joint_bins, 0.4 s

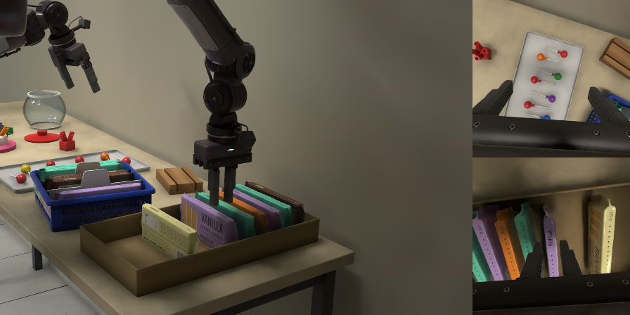R joints 71 88 -109 100 -52 -7 22, 319 -479 121, 0 0 -100, -98 22 0, 24. L joints -9 1 -9 125 -1 -93 10, 450 161 241, 37 -6 -93, -2 -100 6, 110. Torso joints 857. Base. Camera -587 -1284 564, 73 62 -28, 66 -75 4

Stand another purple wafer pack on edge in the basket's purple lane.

115 114 121 114 148 129 129 35 128 128 128 128 128 128 128 255 128 128 128 128
